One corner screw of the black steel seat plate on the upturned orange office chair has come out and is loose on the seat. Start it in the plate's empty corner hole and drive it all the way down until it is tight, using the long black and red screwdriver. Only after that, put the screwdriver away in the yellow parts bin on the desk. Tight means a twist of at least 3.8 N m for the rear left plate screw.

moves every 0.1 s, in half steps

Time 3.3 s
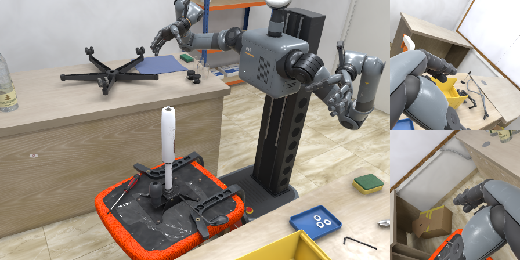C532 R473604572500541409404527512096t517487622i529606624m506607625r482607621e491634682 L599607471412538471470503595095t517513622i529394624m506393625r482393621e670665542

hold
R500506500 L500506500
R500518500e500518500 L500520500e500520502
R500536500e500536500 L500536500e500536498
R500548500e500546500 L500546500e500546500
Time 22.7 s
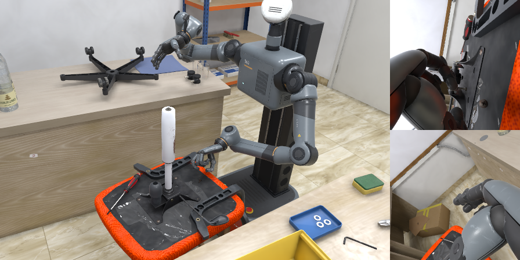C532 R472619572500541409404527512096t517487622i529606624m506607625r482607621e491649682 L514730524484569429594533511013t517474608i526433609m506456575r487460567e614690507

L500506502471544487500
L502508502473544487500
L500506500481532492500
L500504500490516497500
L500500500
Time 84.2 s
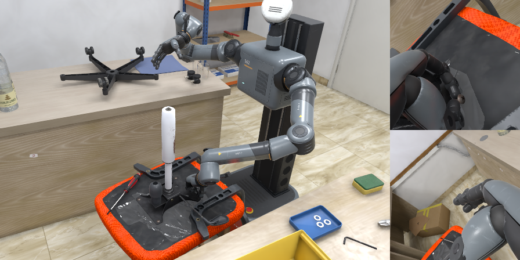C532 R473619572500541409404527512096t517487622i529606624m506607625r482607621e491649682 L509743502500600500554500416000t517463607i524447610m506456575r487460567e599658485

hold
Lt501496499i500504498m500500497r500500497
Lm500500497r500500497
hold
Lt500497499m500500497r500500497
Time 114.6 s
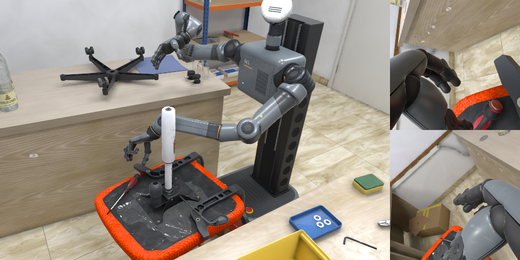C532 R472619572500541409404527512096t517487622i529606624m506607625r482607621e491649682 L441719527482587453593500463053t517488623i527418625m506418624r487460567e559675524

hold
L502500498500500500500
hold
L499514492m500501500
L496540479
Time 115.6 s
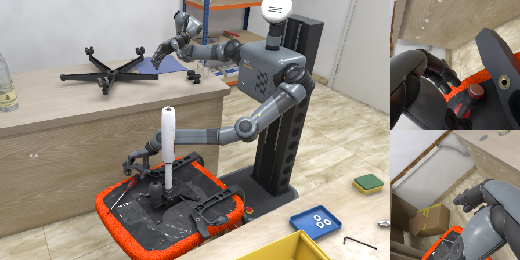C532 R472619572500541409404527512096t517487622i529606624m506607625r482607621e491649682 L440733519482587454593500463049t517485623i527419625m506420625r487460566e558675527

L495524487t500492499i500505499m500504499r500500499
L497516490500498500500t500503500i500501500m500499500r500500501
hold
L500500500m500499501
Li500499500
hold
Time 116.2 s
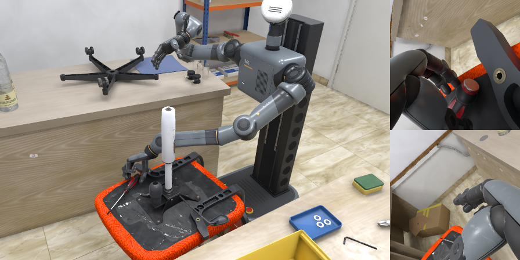C532 R473619572500541409404527512096t517487622i529606624m506607625r482607621e491649682 L439737517482587453593500464048t517486623i526421625m506421625r487460567e556675529

L500502502t500498500i500501500m500501500
L500506502t500493500i500504500m500503499r500500499
Lt500495500i500505500m500506500r500500501
L500502500t500496500i500505500r500500501
Lt500497500i500505500m500505500
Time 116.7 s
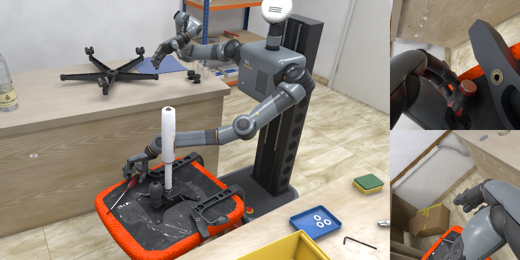C532 R472619572500541409404527512096t517487622i529606624m506607625r482607621e491649682 L439738517482587453593500464038t517481623i526426625m506426625r487460567e556675530

Lt500497500i500505500m500505500
Lt500497500i500505500m500505500r500500499
Lt500496500i499505500m500505500
Li500505500m500505500
Lt500496500i499505500m500505500
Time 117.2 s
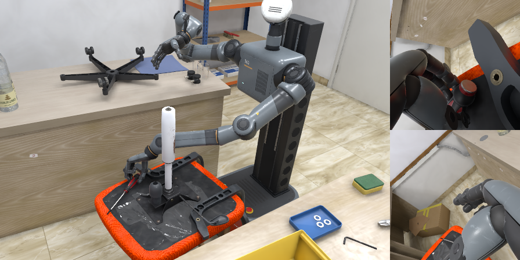C532 R472619572500541409404527512096t517487622i529606624m506607625r482607621e491649682 L439738517482587453593500464026t517476623i525433625m506433625r487460566e556675530

Lt500496500i499505500m500503500
Lt500501500i499506500m500499500
Lt500497499i500502499m500503499
Lt501490498i500504498m500506498r500500498
Lt501484496i500505497m500508497r500500497
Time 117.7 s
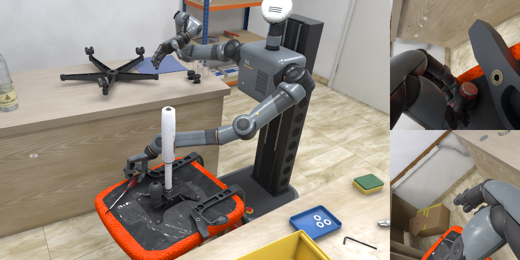C532 R472619572500541409404527512096t517487622i529606624m506607625r482607621e491649682 L439738517482587453593500464022t517476623i525437625m506436625r487460566e556675530

Lt501488498i500504499m500505498r500500497
Li500505499m500505498r500500497
Lt501488497m500506498r500500497
Li500506498r500500497
Lr500500497
Lt501488497r500500497
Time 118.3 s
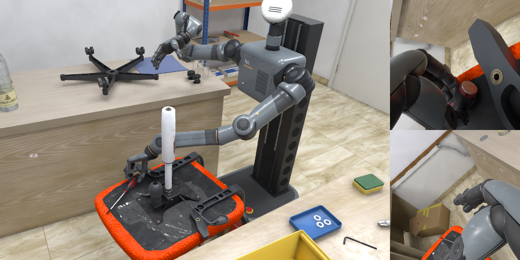C532 R473619572500541409404527512096t517487622i529606624m506607625r482607621e491649682 L439738517482587453593500464021t517474623i525437624m506436624r487460560e556675530

R500496500 L500496500t501487497
R500484500e500484500 L500484500i499506499m500507498r500499498e500484498
R500466500e500468500 L500466500e500466498
R502452500e498456498 L500450500t501486496i499507498r500499499e502458496
R504448500e496452498 L502446502t501485496i499508498m500508497r500499499e503460494
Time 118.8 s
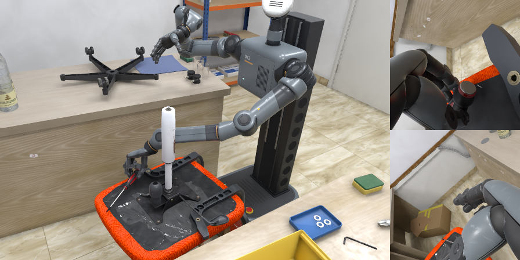C532 R472611572500541409404527512096t517487622i529606624m506607625r482607621e491643682 L439730517482587453593500464021t517474623i525437625m506436625r487459557e556669529

R502454500e498454498 L500452502r500498499e502460496
R500462500e500462500 L500462500e500460500
R500464500e502464500 L500464500e500460500
R500462500e502462500 L500460500e500462500
R502468500e504466502 L500466500e500462504
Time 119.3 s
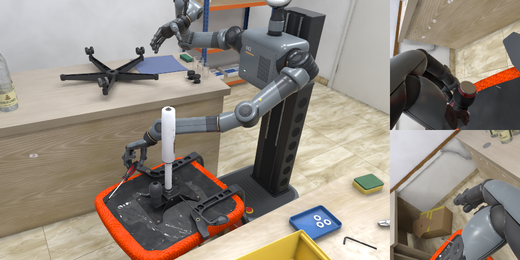C532 R472601572500541409404527512096t517487622i529606623m506607625r482607621e490631682 L439719517482587453593500464020t517474623i525437625m506436625r486457556e556658529

R502484500e505480505 L502482500e499472508
hold
hold
hold
hold
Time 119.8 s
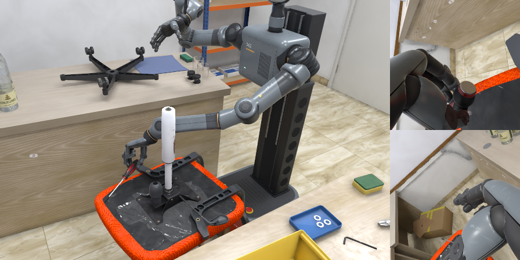C532 R472600572500541409404527512096t517487622i529606624m506607625r482607621e491629682 L439718517482587453593500464020t517474623i525437625m506436625r486457556e556655530

L521468525514494498500
L543436547527486495500
L554420555531484494500e546520449
L556420555533484494500e537512460
L554422555533484492500
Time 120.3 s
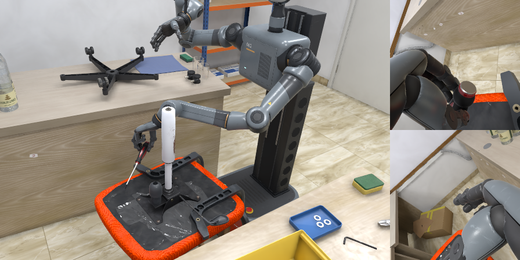C532 R473599572500541409404527512096t517487622i529606624m506607625r482607621e491629682 L450703529489595472597504474020t517474623i525437625m506436625r486457556e565660520

L552422556535484492500
L552422556535484492500
L554422557533484492500
L554422555533484492500
L554426553533484492500
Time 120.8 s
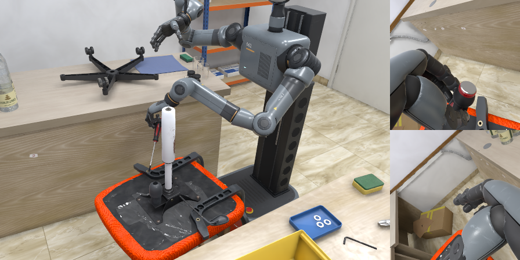C532 R473600572500541409404527512096t517487622i529606623m506607625r482607621e491629682 L465680546497600505600504491020t517474623i525437625m506436625r486457556e572664520

L555434543535482494500e518514498
L557448527534480498500e531520496
L559470499536478502500
L561490477538476504500
L563506461536474506500
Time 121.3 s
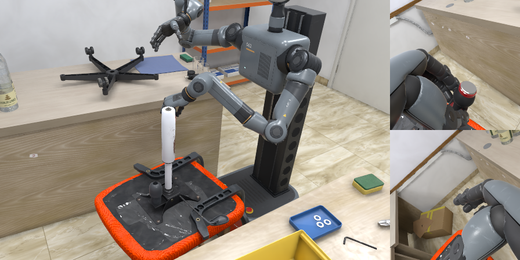C532 R473600572500541409404527512096t517487622i529606623m506607625r482607621e491629682 L481671548491593535599505513020t517474623i525437625m506436625r486457556e584672521

L564514453535474510500
L564516451535474510500
L562516453535474510500
L562516453535472510500
L564516453535472510500
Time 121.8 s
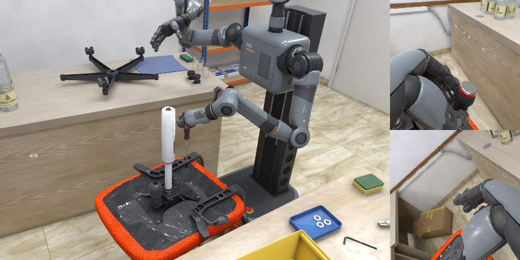C532 R472600572500541409404527512096t517487622i529606624m506607625r482607621e491629682 L497675535469575558591507540020t517474623i525437625m506436625r486457556e610683530

L564516453535474512500
L562520455535474510500
L553526460531478508500
L540534470523482507500
L524548483513488506500e531498542
